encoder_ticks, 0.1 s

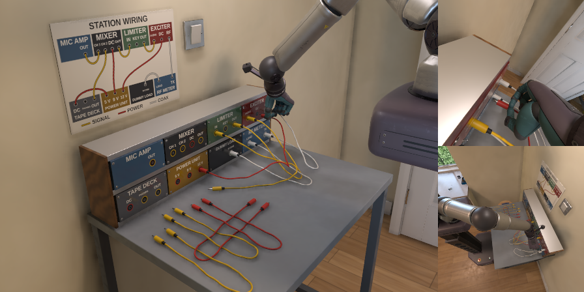R joints 39 73 32 78 80 -48 -38, 625 -272 126, 24 5 -97, 4 -100 -4, 0, tips 18 38 107, 19 53 108, 6 46 63, -10 43 55, -22 42 51. Torso joints 850. Base. Camera -76 785 594, 61 -68 -41, -76 -65 -3
2490,2881,2407,2934,2955,1498,1611,0,18,38,107,19,53,108,6,46,63,-10,43,55,-22,42,51,850,0,0,2048

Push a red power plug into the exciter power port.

2482,2884,2405,2929,2956,1485,1629,0,19,48,100,21,42,101,6,45,62,-10,43,56,-22,42,51,850,0,0,2048
